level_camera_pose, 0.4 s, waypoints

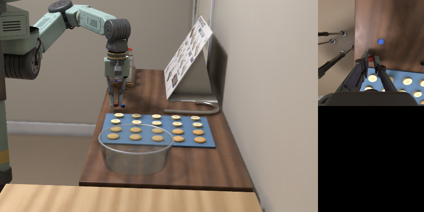R -123 519 1528, 0 100 0, 99 0 14, 14. Base. Camera 558, 2 33 94, 100 -5 0
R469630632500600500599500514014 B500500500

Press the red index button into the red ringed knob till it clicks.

R469611639500600500599500515011
